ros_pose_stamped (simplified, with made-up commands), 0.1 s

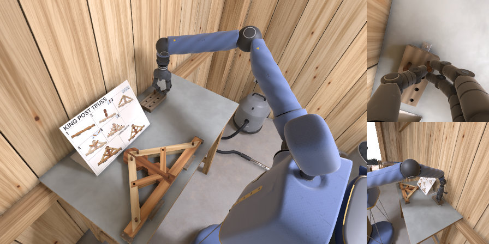R 923 -311 69, 0 1 -100, -89 -46 0, 0, tips 0 -12 176, 15 13 179, -15 6 176. Base. Camera 192 523 1024, 36 -56 -74, -78 -62 10
pose: {position: {x: 0.9231, y: -0.3108, z: 0.0689}, orientation: {x: -0.854, y: 0.520, z: 0.000, w: 0.003}}
gripper: {position: 0.0000}
thumb: {thumb_x: 0.0000, thumb_y: -0.0116, thumb_z: 0.1762}
index: {index_x: 0.0152, index_y: 0.0133, index_z: 0.1791}
middle: {middle_x: -0.0152, middle_y: 0.0055, middle_z: 0.1761}
base: {forward: 0.0000, left: 0.0000, turn_left: 0.000}

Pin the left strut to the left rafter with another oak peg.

pose: {position: {x: 0.9230, y: -0.3095, z: 0.0923}, orientation: {x: -0.854, y: 0.520, z: 0.000, w: 0.003}}
thumb: {thumb_x: 0.0000, thumb_y: -0.0052, thumb_z: 0.1733}
index: {index_x: 0.0152, index_y: 0.0032, index_z: 0.1750}
middle: {middle_x: -0.0152, middle_y: 0.0051, middle_z: 0.1759}
